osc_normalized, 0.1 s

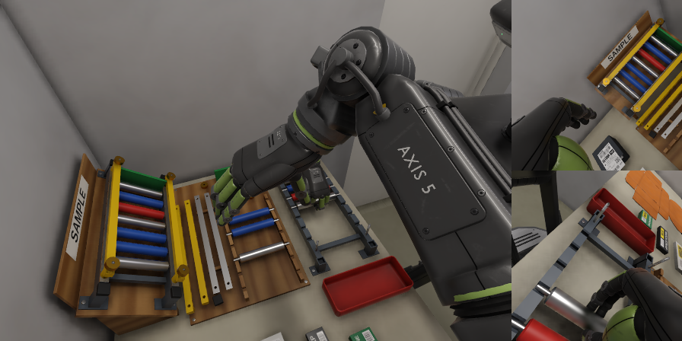R 285 -243 46, 4 -13 -99, -26 95 -14, 19, tips 15 29 124, 23 63 126, 6 63 125, -10 43 56, -22 42 51. L 456 89 459, 0 0 -100, -100 0 0, 96, tips 15 12 123, 21 -106 124, 4 -106 125, -13 -107 122, -28 -104 102. Base. Camera 456 355 782, 2 -72 -70, -100 3 -6

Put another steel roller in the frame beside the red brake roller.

[0.000, 0.001, -0.002, 0.000, 0.000, 0.000, 0.91, -0.005, 0.003, -0.009, 0.000, 0.000, 0.000, 0.000, 0.000, 0.000, 0.000, 0.000, 0.000, 0.000, 0.000, 0.000, 0.000, 0.000, 0.000, 0.000, 0.000, 0.000, -1.00, 0.000, 0.000, 0.000, 0.000, 0.000, 0.000, 0.000, 0.000, 0.000, 0.000, 0.000, 0.000, 0.000, 0.000, 0.000, 0.000, 0.000, 0.000]
